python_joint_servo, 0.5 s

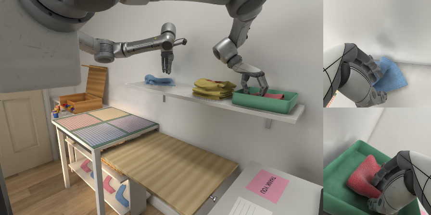R joints 92 38 -105 54 -108 91 -53, 763 -318 1135, 11 -17 -98, 1 -98 17, 26, tips 15 29 134, 25 71 135, 7 72 135, -12 72 131. L joints 65 30 -52 87 30 -110 98, 764 171 1192, 4 0 -100, -67 -74 -3, 28, tips 15 -29 134, 25 -73 136, 6 -73 136, -12 -73 132. Torso joints 917. Base. Camera -69 -563 1299, 70 66 -29, 69 -72 2
right.servo_j([1.598, 0.661, -1.840, 0.945, -1.888, 1.585, -0.921])
right.gripper.move(0.026)
right.move_thumb(0.015, 0.029, 0.134)
right.move_index(0.025, 0.071, 0.135)
right.move_middle(0.007, 0.072, 0.135)
right.move_ring(-0.012, 0.072, 0.131)
left.servo_j([1.127, 0.530, -0.910, 1.513, 0.516, -1.914, 1.712])
left.gripper.move(0.028)
left.move_thumb(0.015, -0.029, 0.134)
left.move_index(0.025, -0.073, 0.136)
left.move_middle(0.006, -0.073, 0.136)
left.move_ring(-0.012, -0.073, 0.132)
torso.move(0.917)
base.move(0.000, 0.000, 0.000)

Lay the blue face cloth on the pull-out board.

right.servo_j([1.649, 0.717, -1.823, 0.998, -1.863, 1.608, -0.944])
right.move_thumb(0.015, 0.030, 0.134)
left.servo_j([1.126, 0.530, -0.910, 1.514, 0.516, -1.915, 1.712])
left.move_thumb(0.015, -0.028, 0.134)
left.move_middle(0.006, -0.072, 0.136)
